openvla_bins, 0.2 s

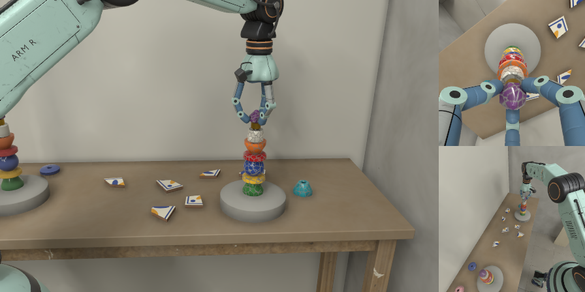R 89 -69 919, 0 93 37, -50 -32 80, 28, tips 0 -21 147, 21 10 147, -19 12 146. Base. Camera 514, 1 -93 -37

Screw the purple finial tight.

128 128 128 127 201 157 24 128 128 128 128 128 128 128 128 128 128 128 128
